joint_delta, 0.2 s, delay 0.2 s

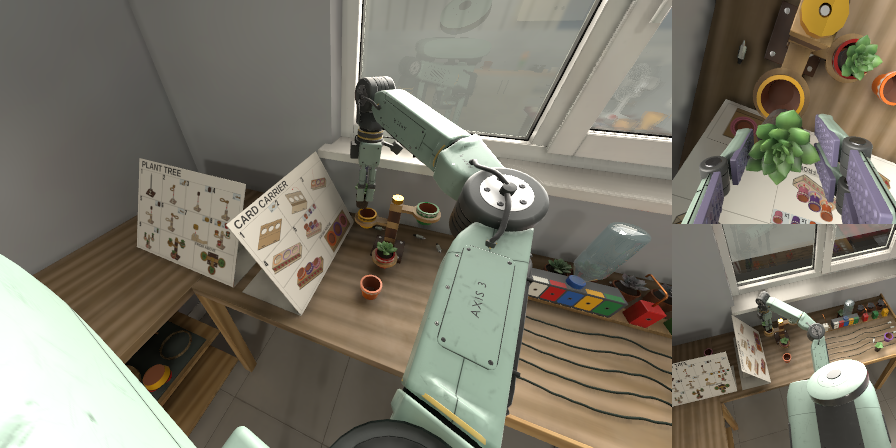R joints 6 111 -86 63 -72 102 118, 769 286 221, -1 2 -100, -85 -52 0, 52. Torso joints 593. Base. Camera 229 45 573, 65 41 -64, 53 -85 0

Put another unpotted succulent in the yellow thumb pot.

R504495489492488496487487 B500500500
